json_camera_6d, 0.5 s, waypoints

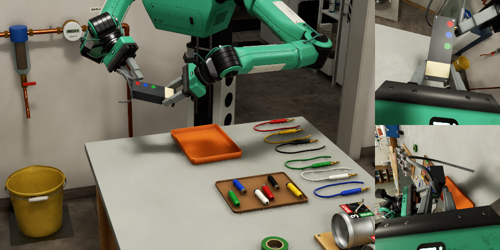R -151 -134 1834, 51 80 -31, -56 59 58, 22. L -59 -85 1829, -80 44 40, -3 -71 71, 45. Camera 1752, 0 -91 -41
{"right": {"position": [-0.151, -0.134, 1.834], "rotation": [-0.652, 0.125, -0.748, -0.558, 0.589, 0.584], "gripper": 0.022}, "left": {"position": [-0.059, -0.085, 1.829], "rotation": [-0.595, -0.555, -0.581, -0.031, -0.706, 0.707], "gripper": 0.045}}

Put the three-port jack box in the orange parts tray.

{"right": {"position": [-0.176, -0.170, 1.848], "rotation": [-0.652, 0.126, -0.747, -0.557, 0.589, 0.586], "gripper": 0.034}, "left": {"position": [-0.047, -0.082, 1.831], "rotation": [-0.613, -0.585, -0.531, 0.013, -0.680, 0.733], "gripper": 0.035}}
